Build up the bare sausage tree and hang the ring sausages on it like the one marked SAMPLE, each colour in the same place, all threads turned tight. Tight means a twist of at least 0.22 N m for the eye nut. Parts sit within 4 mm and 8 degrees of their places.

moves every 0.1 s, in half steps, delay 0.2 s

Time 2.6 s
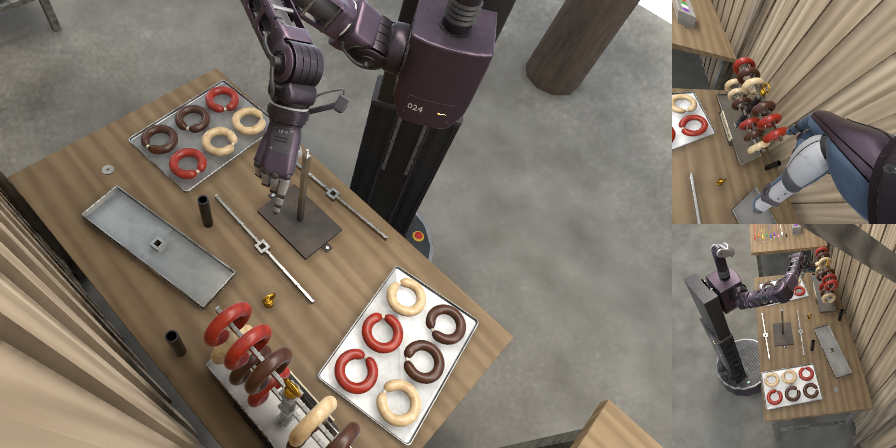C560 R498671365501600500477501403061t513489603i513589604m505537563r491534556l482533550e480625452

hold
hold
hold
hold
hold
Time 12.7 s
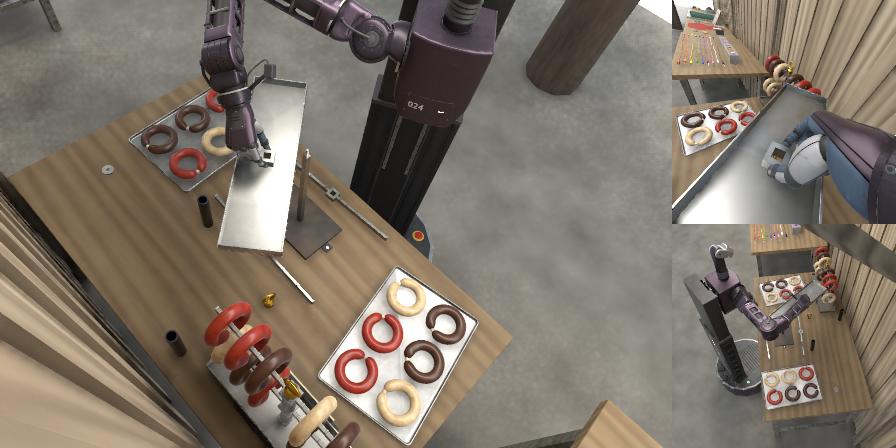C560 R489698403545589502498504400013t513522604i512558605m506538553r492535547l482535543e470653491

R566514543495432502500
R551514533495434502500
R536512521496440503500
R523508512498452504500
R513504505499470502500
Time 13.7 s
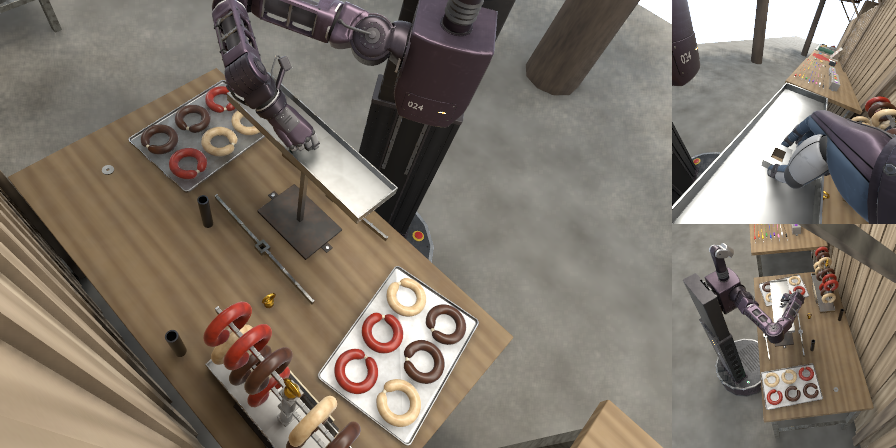C560 R509703417529591528569500428013t513522604i512558605m506538553r492535547l482535543e466663485

hold
hold
R504496497
hold
hold
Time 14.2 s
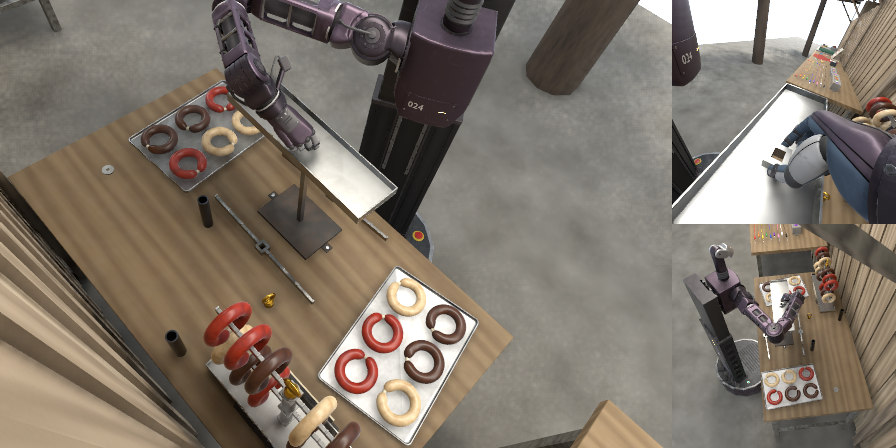C560 R509703417529591528570500428013t513522604i512558605m506538553r492535547l482535543e466663485

R503498499
hold
hold
R500500500501500498500
R499506502
R497514501501500498500
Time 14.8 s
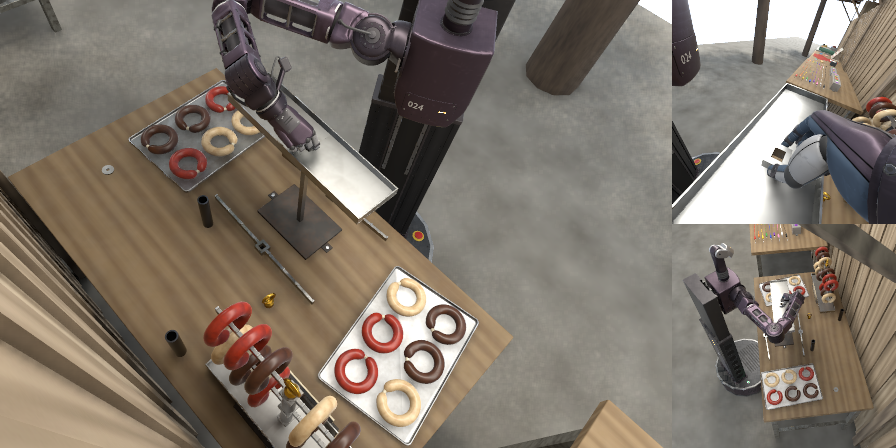C560 R509703417529591528570500428013t513522604i512558605m506538553r492535547l482535543e466663484

R499520502501500498500
R500524500
R503526499
R503528499
R503528499
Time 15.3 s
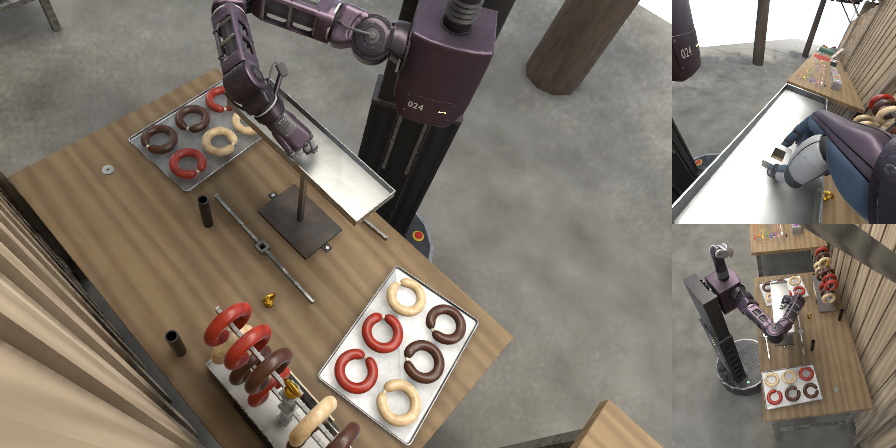C560 R508707417531591529570499428013t513522604i512558605m506538553r492535547l482535543e466663485

R503528499
R503528499
R503536499
R503546499
R503566499
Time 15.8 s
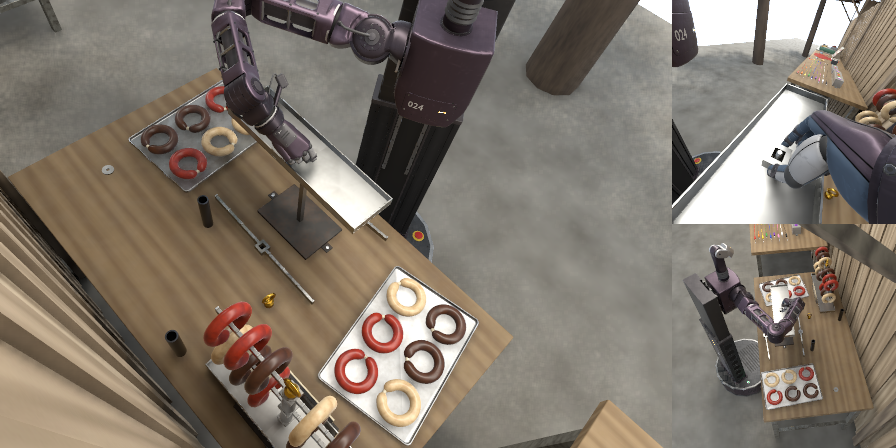C560 R508715417531591529570499428013t513522604i512558605m506538553r492535547l482535543e466664484

R501582498
R501592498
R503596499
R503598499
R503600499
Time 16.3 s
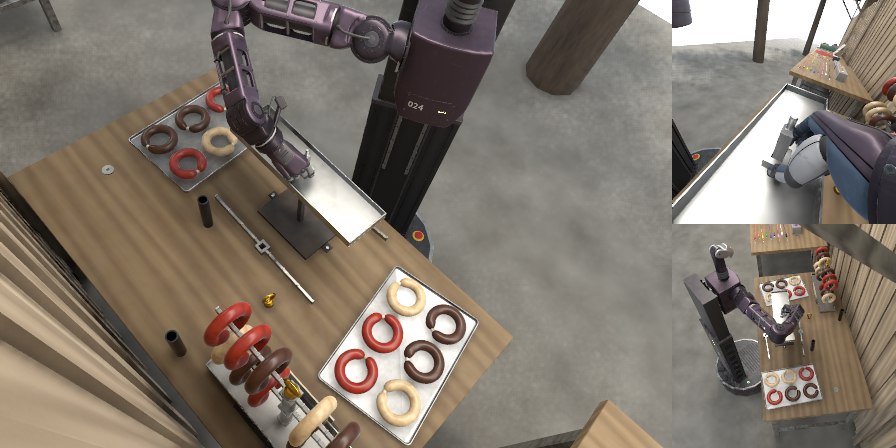C560 R508731417531590529570499428013t513522604i512558605m506538553r492535547l482535543e465669480

R503598499
R503598499
R501598498
R503598499
R503596499
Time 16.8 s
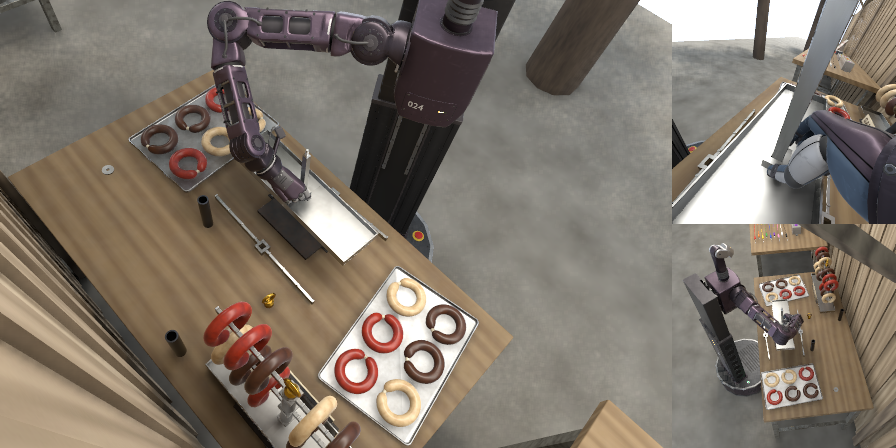C560 R508753417531590529570499428013t513522604i512558605m506538553r492535547l482535543e464681473

R503592499
R501576498
R501558498
R501536498
R503522499t503527489i505472489r500501500
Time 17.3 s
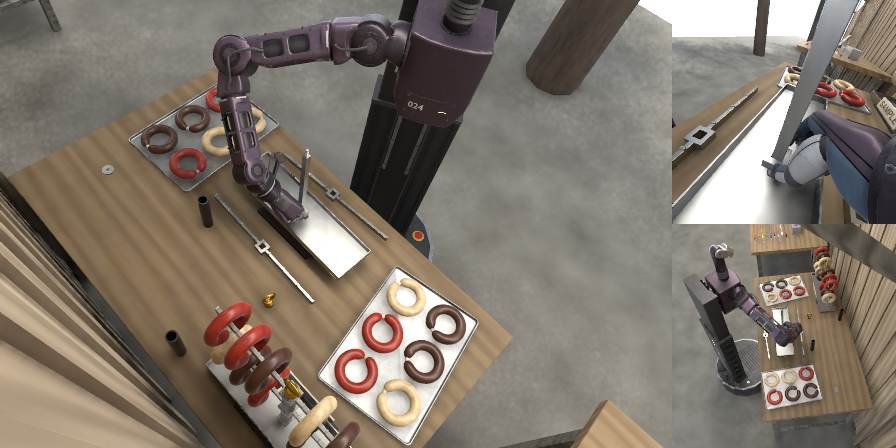C560 R508779417531590529570499428013t513522604i512558605m506538553r492535547l482535543e467696468

R503508499t501510498i502490498
Rt500499500i500501500r500499500
Rt500497500i500504500r500499500
Rt500496500i500505500
Rt499490499i500511499m500499504r500500503l500499503
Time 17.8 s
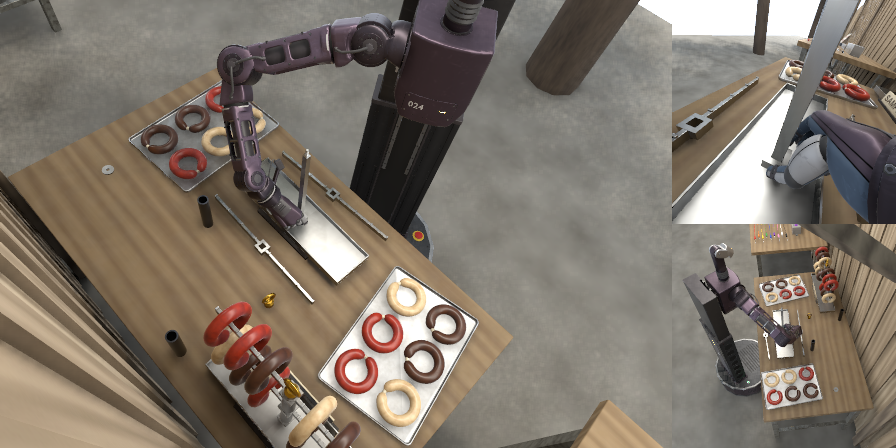C560 R508784417531591529570499428015t513520605i513559606m506538553r492535547l482535543e469700466

Rt499492500i500506500m500499506r500499503
Rt499495500m500499506r500499506l501499505
Rt500499500i500499500m500500505l501499503
Rt500501500l500500501
Rm500500502r500500502l500500501
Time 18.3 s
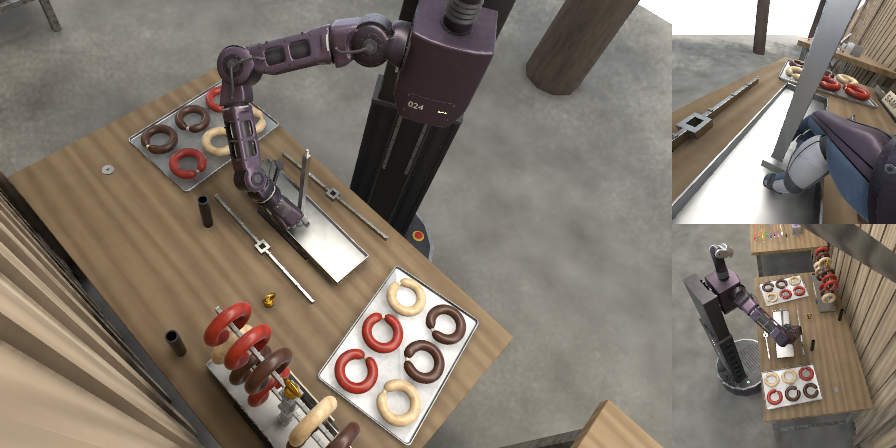C560 R508785417531591529570499428029t512511605i512568605m506536559r492534551l482534546e469701466

Rl500500501
Rr500500502l500499503
Rl500500501
Rl500500501
R499498497
R495492493500498500500
R489482487m500500501
R480470478
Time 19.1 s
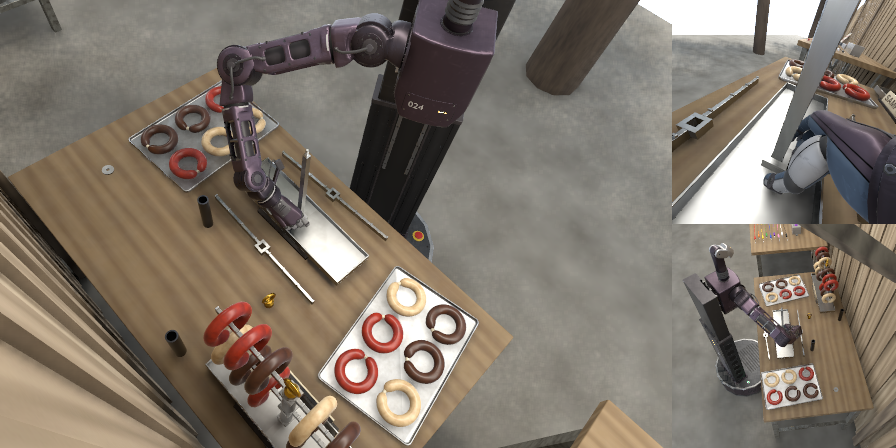C560 R508784417531591529570499428027t512512604i512567605m506536562r492534556l482533550e468700466

R470464471
R461456462
R454452454501502498500
R451444443502512496500t500498500i500502500e495482479
R450434431503526495500
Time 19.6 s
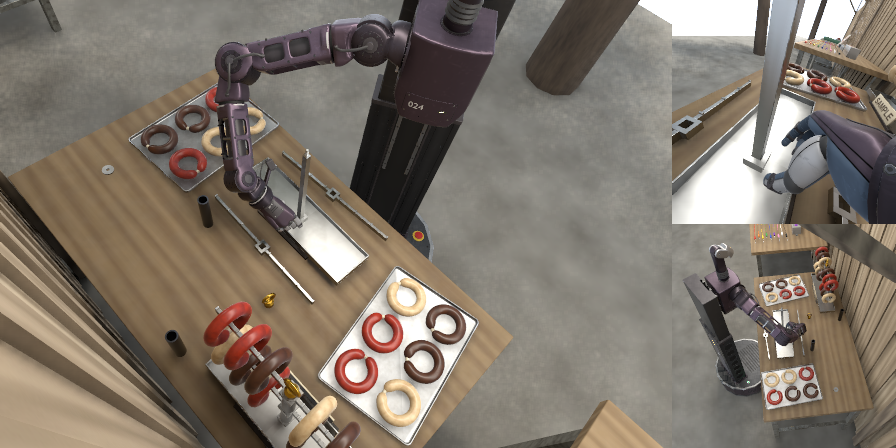C560 R502778412531591529570499429027t512512604i512567605m506536563r492534556l482533550e468698465

R455422421504536493500
R469416412502542492500
R492416406501542494500
R519426406502540496500
R542442418500536500500
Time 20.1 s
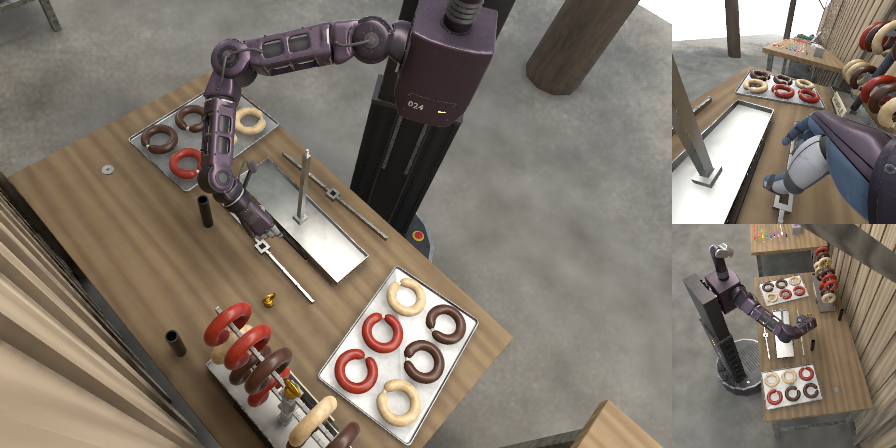C560 R491762395540588524554498416030t512510604i512569605m506536563r492534556l482533550e466694461

R555462436500530504500
R548478459497522505500
R531490480498514504500
R514496494
hold
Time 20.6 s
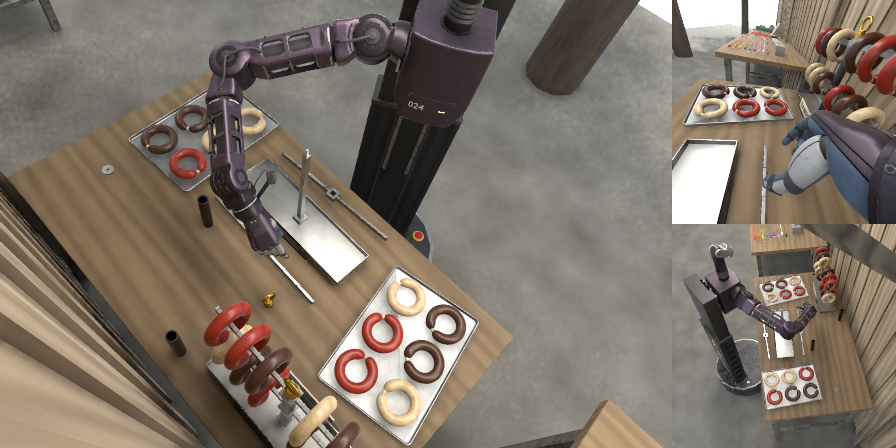C560 R499749377545589512530498404030t512510604i512569605m506536563r492534556l482533550e466692456

hold
hold
R502500501499500502500
B500500499
B505497490
B514493473
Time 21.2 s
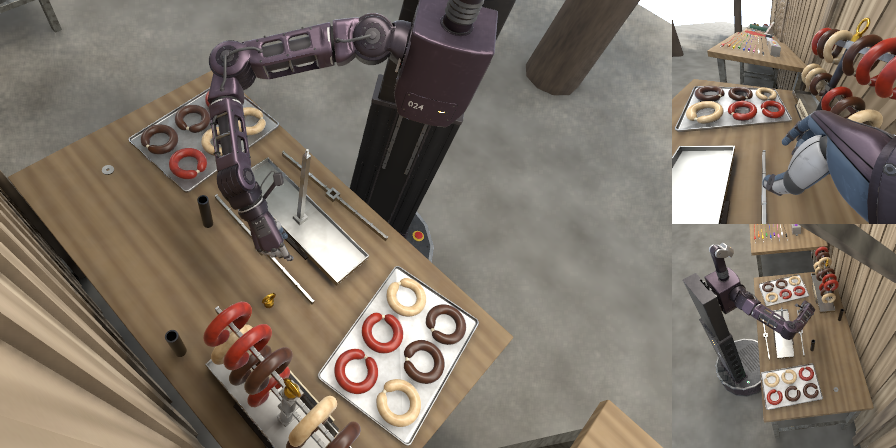C560 R501749376544589510527498404030t512510604i512569605m506536563r492534556l482533550e466691456

B524488454
B531484442
R498502495 B534482437
B532483440
B526486450
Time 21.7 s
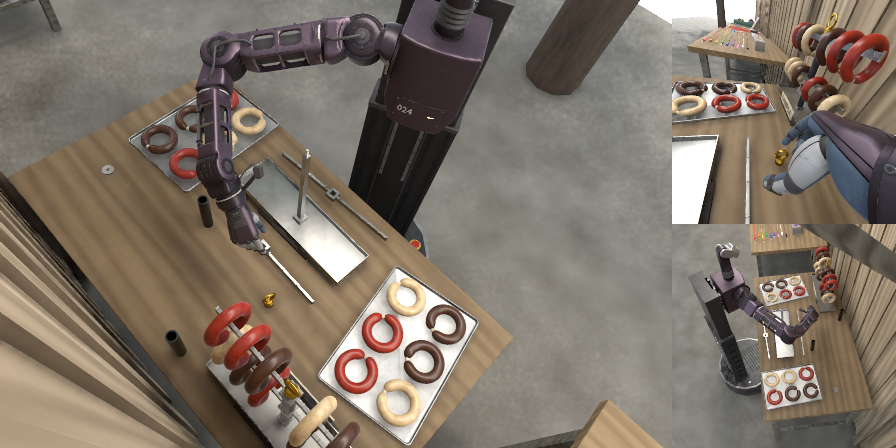C560 R484749379545589505515498401030t512510604i512569605m506536563r492534556l482533550e459691463

B518491465
B507496485
hold
hold
hold
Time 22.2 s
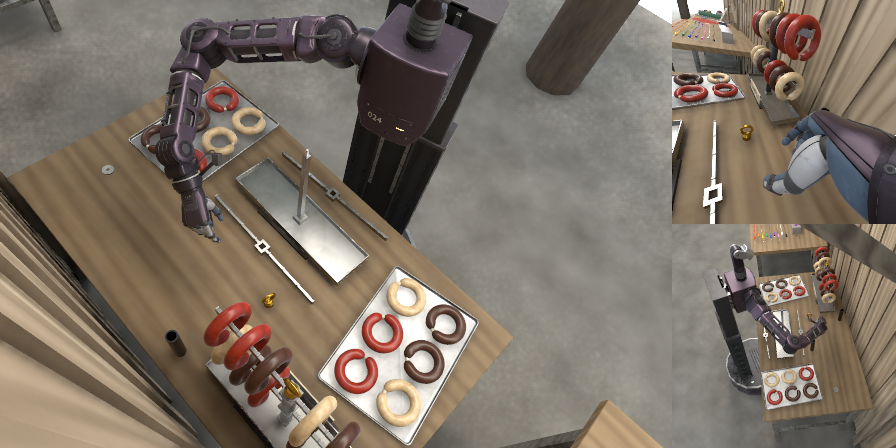C560 R461749386545589498500498400030t512510604i512569605m506536563r492534556l482533550e450691473

hold
hold
hold
hold
R503498499500504500500
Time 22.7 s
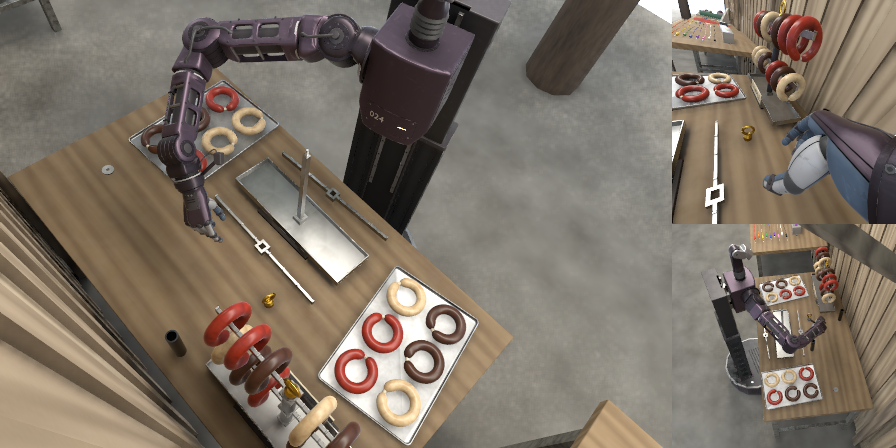C560 R462749386545589498500498400030t512510604i512569605m506536563r492534556l482533550e450691472

R500498496498510499500
R494500486499524497500
R489500474498538495500
R481498459498546495500
R475498444496548494500
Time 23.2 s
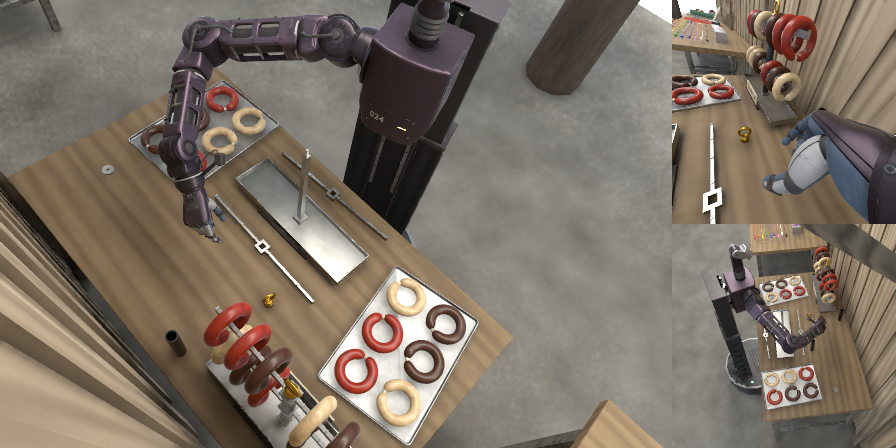C560 R462749385545589496496497400030t512510604i512569605m506536563r492534556l482533550e450691473

R469498433496546495500
R467500424497544496500
R463496415497546496500
R459496409500548496500
R455494400500554496500
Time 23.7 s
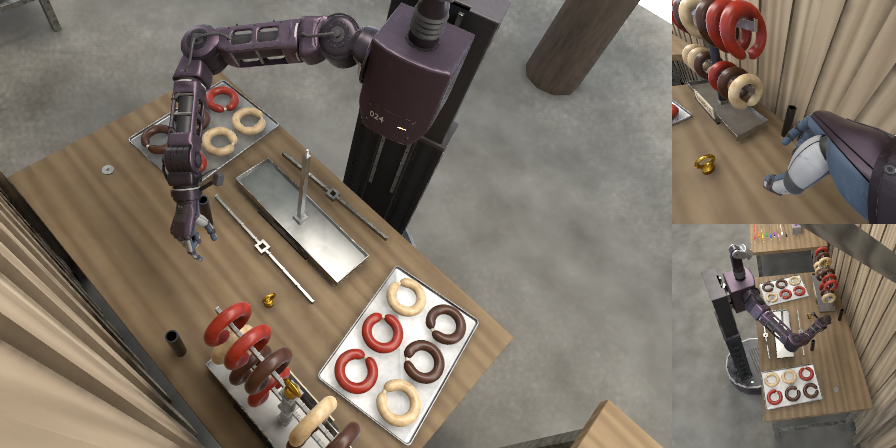C560 R455749371544586476458497410030t512510604i512569605m506536563r492534556l482533550e449693467

R454494393500558496500
R457494395499564497500
R466498404499566497500
R478506421501566498500e540530408
R488514440501560498500
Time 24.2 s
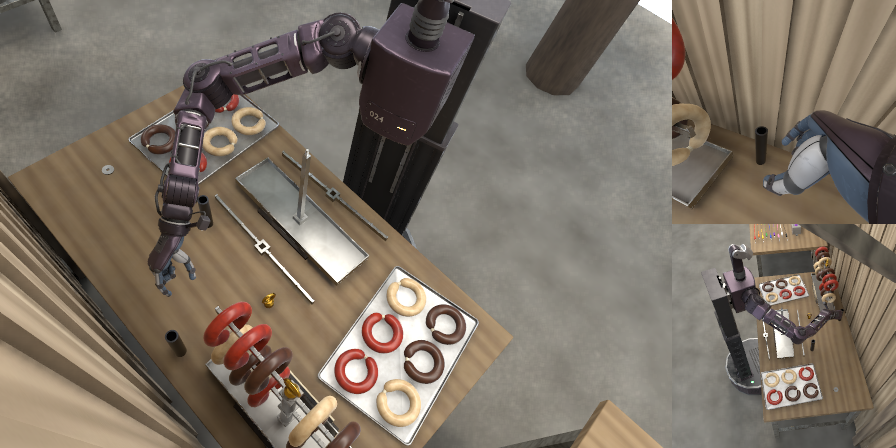C560 R444748347534585459423499436030t512510604i512569605m506536563r492534556l482533550e453701447

R494514463502544501500
R500510482502526501500
hold
R503502499500504500500
hold
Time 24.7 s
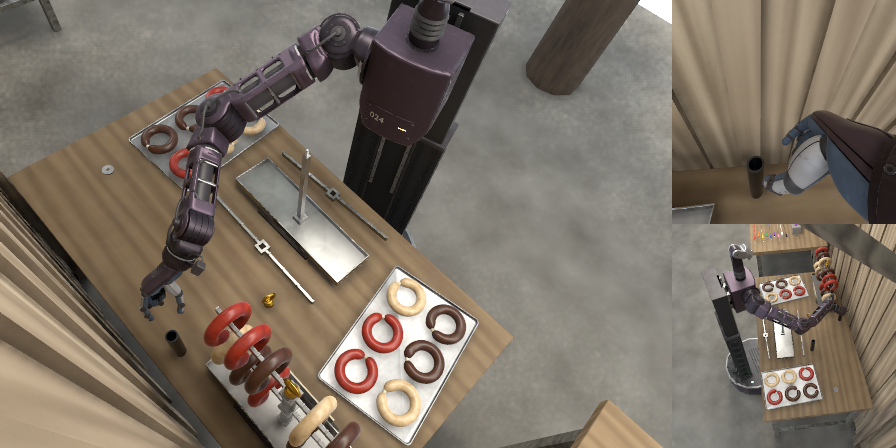C560 R439750333516585449404501471030t512510604i512569605m506536563r492534556l482533550e461707430

hold
hold
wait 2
R503498504
hold
hold
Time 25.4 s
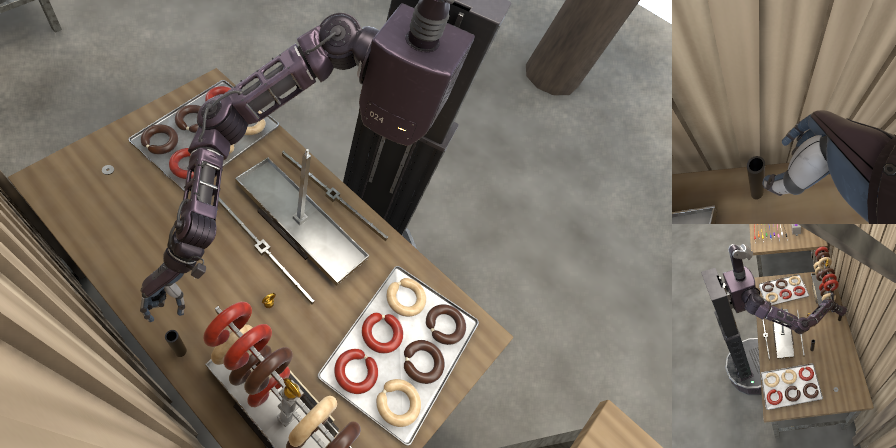C560 R439751333515585449404501473030t512510604i512569605m506536563r492534556l482533550e462707430

hold
R504504497
R505512494499500502500
R509526487
R510538480
R513544475
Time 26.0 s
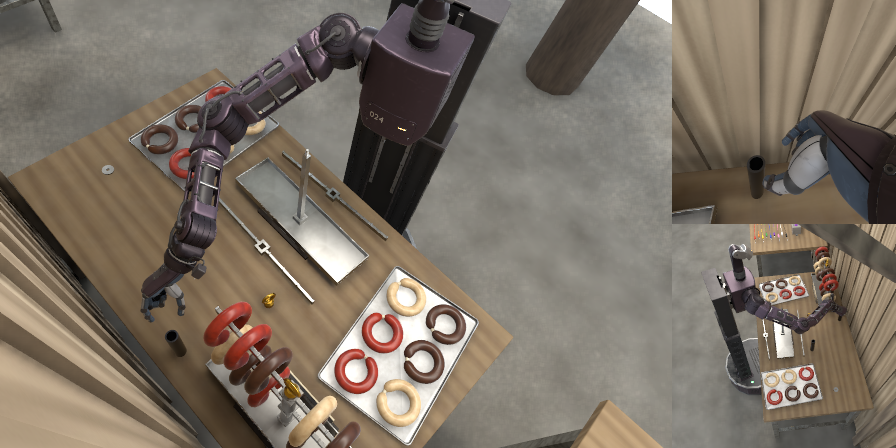C560 R440752333515585449404500473030t512510604i512569605m506536563r492534556l482533550e462707429

R511546474
R509542478
R507534481
R506524488
R505514491
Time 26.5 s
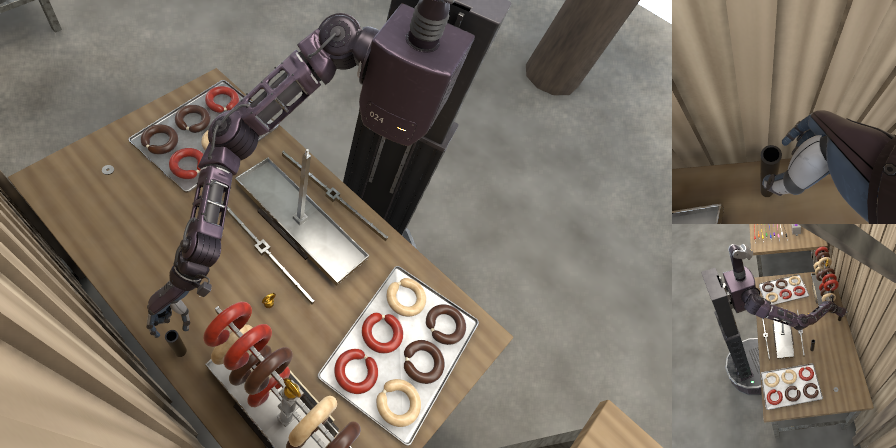C560 R442762327515585449404500473030t512510604i512569605m506536563r492534556l482533550e469711422

hold
R503500499
hold
Rt500505500i500495500
hold
Rt500505500i500495500
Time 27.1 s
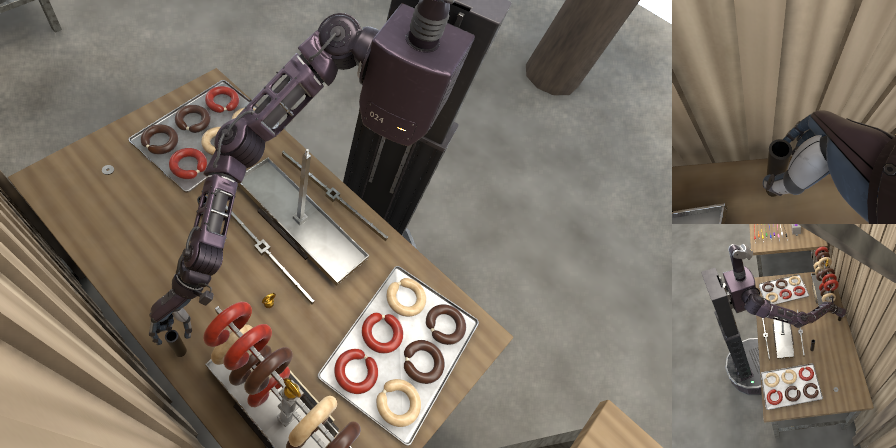C560 R442766325514585449404500473030t512510604i512569605m506536563r492534556l482533550e472712419

Rt500504500i500495500
Rt500504500i500495500
Rt500504500i500495500
Rt500504500i500495500
Rt500504500i500495500
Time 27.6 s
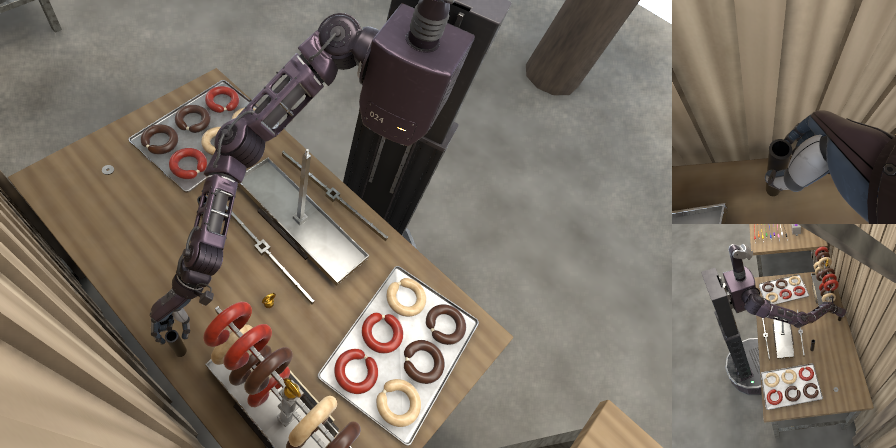C560 R442766325514585449404500473019t512516605i512561605m506536563r492534556l482533550e472712419

Rt500504500i500495500
Rt500503499
Rt501510497i502490497m500500498r500500498l501500499
Rt501517495i503483494m500500497l501500498
Rt502519494i503481493r500500497
Rt501517496i502484495m500500497l500500498
